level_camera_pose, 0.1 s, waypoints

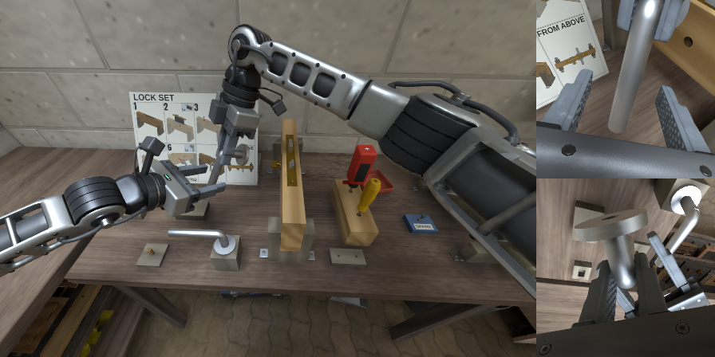R -98 275 356, -34 92 -18, 47 0 -88, 18. L -131 324 337, 58 43 69, 70 16 -69, 60. Base. Head 2 44. Camera 1341, 0 69 72, 100 0 0
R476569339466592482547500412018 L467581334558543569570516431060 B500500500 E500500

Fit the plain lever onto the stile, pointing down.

R481561340465592482547500412000 L463578329558543569570516431060 E498499
